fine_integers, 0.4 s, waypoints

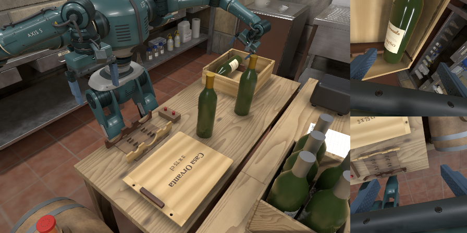R 361 -357 1169, 1 0 -100, 0 -100 0, 110. L 362 532 991, -57 27 -77, -82 -15 55, 110. Base. Camera 887 -653 1537, -49 60 -63, 77 64 0
36063,-35718,116850,-31385,40,-142,11000,36178,53202,99076,20319,-18947,-9486,10964,0,0,0

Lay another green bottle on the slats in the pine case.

36065,-35742,116804,-31312,43,-107,11000,37529,50729,105335,26073,-17222,-9431,10964,-44,-2,1
